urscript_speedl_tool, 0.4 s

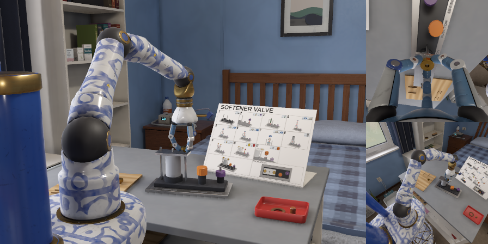R 2 353 1369, 0 100 0, -58 0 -81, 23, tips 0 -19 146, 17 9 147, -18 11 146. Base. Camera 510, 0 19 98, 100 2 0

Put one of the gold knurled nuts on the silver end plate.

speedl(in_tool([0.000, 0.000, 0.002, 0.01, -0.02, -0.07]), a=5)
rq_move(236)
set_thumb([0.000, -0.043, 0.020])
set_index([0.062, 0.029, 0.035])
set_middle([-0.053, 0.028, 0.030])
set_base([0.000, 0.000, 0.000])
